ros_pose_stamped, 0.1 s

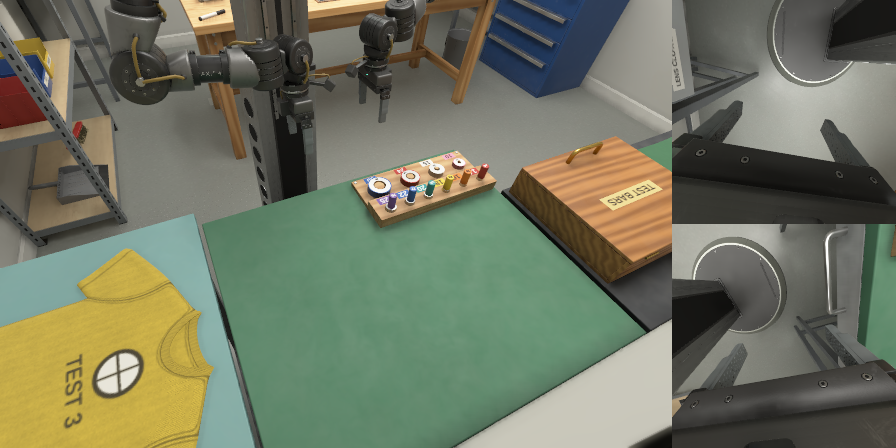R 156 -80 842, 13 -3 -99, 98 -17 14, 110. L 132 178 833, 6 -1 -100, -98 17 -6, 110. Base. Camera 833 -448 1406, -52 38 -76, 56 82 2
right_pose: {position: {x: 0.1558, y: -0.0801, z: 0.8421}, orientation: {x: 0.763, y: 0.642, z: 0.042, w: 0.053}}
right_gripper: {position: 0.1100}
left_pose: {position: {x: 0.1317, y: 0.1783, z: 0.8328}, orientation: {x: -0.644, y: 0.765, z: -0.023, w: 0.020}}
left_gripper: {position: 0.1100}
base: {forward: 0.0000, left: 0.0000, turn_left: 0.000}

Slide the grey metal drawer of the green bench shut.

finished: true
